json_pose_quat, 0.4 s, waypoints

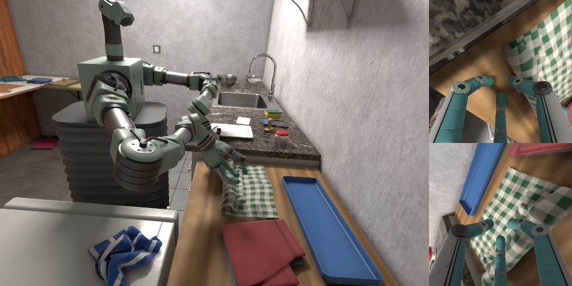R 483 -324 79, 70 -13 -70, -69 12 -72, 30, tips 0 -23 147, 20 12 146, -20 12 146. L 421 -153 27, 31 -21 -93, 93 -14 34, 30, tips 0 23 147, 20 -11 147, -20 -12 147. Base. Camera 297 -1001 512, 13 90 -41, 99 -11 6
{"right": {"position": [0.483, -0.324, 0.079], "rotation": [0.247, -0.589, 0.708, -0.301], "gripper": 0.030, "thumb": [0.000, -0.023, 0.147], "index": [0.020, 0.012, 0.146], "middle": [-0.020, 0.012, 0.146]}, "left": {"position": [0.421, -0.153, 0.027], "rotation": [0.183, 0.753, 0.630, 0.050], "gripper": 0.030, "thumb": [0.000, 0.023, 0.147], "index": [0.020, -0.011, 0.147], "middle": [-0.020, -0.012, 0.147]}, "base": [0.000, 0.000, 0.000]}

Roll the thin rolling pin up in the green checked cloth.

{"right": {"position": [0.480, -0.299, 0.078], "rotation": [0.346, -0.538, 0.646, -0.417], "middle": [-0.020, 0.011, 0.147]}, "left": {"position": [0.421, -0.153, 0.026], "index": [0.020, -0.012, 0.146], "middle": [-0.021, -0.012, 0.146]}}
